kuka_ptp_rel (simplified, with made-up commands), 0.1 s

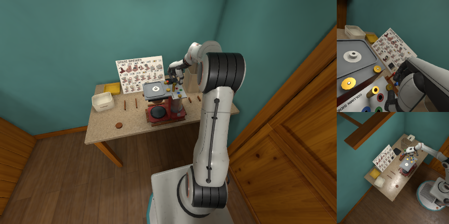R joints 17 29 84 22 50 -74, 748 -95 257, -1 1 -100, 91 40 0, 21, tips 23 37 155, 24 96 156, 9 62 105, -14 57 94, -30 55 84. Torso joints 515. Base. Camera 17 137 827, 62 -15 -77, -24 -97 0

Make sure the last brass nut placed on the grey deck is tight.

PTP_REL {A1 -0.40, A2 -0.87, A3 -0.08, A4 -0.92, A5 0.67, A6 1.02}
